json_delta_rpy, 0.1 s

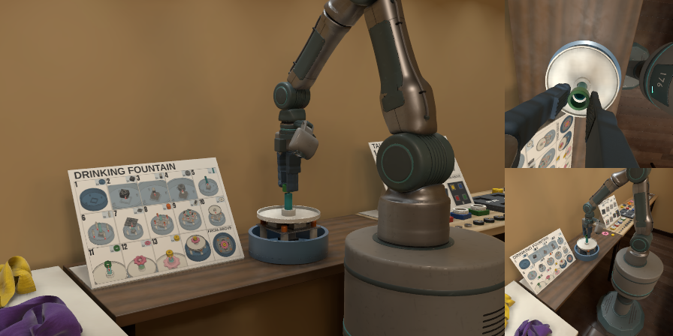R 433 -37 193, 1 0 -100, -94 34 -1, 32. Base. Camera -619 1073 470, 73 -67 -14, -68 -74 -1

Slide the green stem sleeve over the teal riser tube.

{"arm": {"position": {"x": 0.0, "y": -0.5, "z": -1.8}, "grip": 0.00}}
